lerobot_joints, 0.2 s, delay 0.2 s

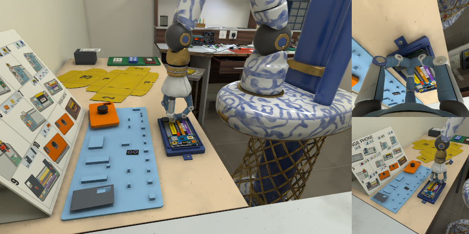R joints 10 24 9 135 -9 22 -105, 378 -4 22, 0 1 -100, -37 93 1, 0, tips 0 -6 130, 5 3 131, -6 3 131. Torso joints 505. Base. Camera 616 563 360, -35 -81 -47, -93 37 5
{"j1.pos": 9.6, "j2.pos": 23.6, "j3.pos": 9.3, "j4.pos": 135.1, "j5.pos": -8.6, "j6.pos": 21.8, "j7.pos": -104.8, "grip.pos": 0, "thumb_x.pos": 0.0, "thumb_y.pos": -6.1, "thumb_z.pos": 130.3, "index_x.pos": 5.3, "index_y.pos": 3.2, "index_z.pos": 130.7, "middle_x.pos": -5.8, "middle_y.pos": 3.2, "middle_z.pos": 130.6, "t1.pos": 505.1, "forward.pos": 0.0, "left.pos": 0.0, "turn_left.pos": 0.0}

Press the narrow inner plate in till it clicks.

{"j1.pos": 10.4, "j2.pos": 20.9, "j3.pos": 10.5, "j4.pos": 134.7, "j5.pos": -7.7, "j6.pos": 25.0, "j7.pos": -105.2, "grip.pos": 6, "thumb_x.pos": 0.0, "thumb_y.pos": -20.1, "thumb_z.pos": 135.7, "index_x.pos": 15.0, "index_y.pos": 8.9, "index_z.pos": 135.3, "middle_x.pos": -15.6, "middle_y.pos": 8.9, "middle_z.pos": 135.0, "t1.pos": 504.2, "forward.pos": 0.1, "left.pos": -0.1, "turn_left.pos": 0.0}
